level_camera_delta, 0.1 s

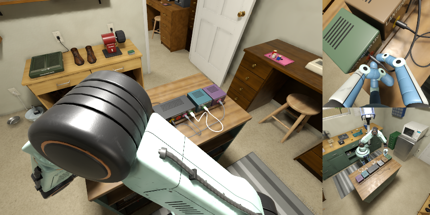R -257 611 270, 12 79 61, 56 45 -70, 17, tips 0 29 103, 13 1 146, -9 -2 142. Base. Camera 1527, 0 75 67, 100 0 0

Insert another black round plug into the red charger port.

R499502503500500500485t500500500i482495490m517498490 B500500500
